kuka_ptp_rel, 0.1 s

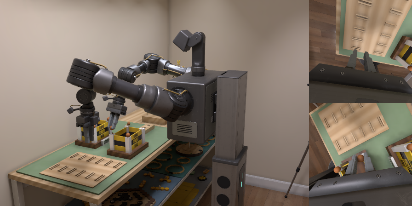R joints 105 7 -100 100 -55 4 -68, 504 73 170, 11 41 -91, 97 -26 0, 21. L joints 126 45 -123 121 -72 18 -19, 454 325 191, 0 0 -100, 0 -100 0, 21. Torso joints 689. Base. Camera -464 1445 727, 44 -86 -25, -89 -45 -2

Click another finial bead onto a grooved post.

R: PTP_REL {A1 -0.13, A2 -0.04, A3 -0.07, A4 -0.06, A5 0.06, A6 -0.11, A7 -0.07}
R: GRIP(0.0)
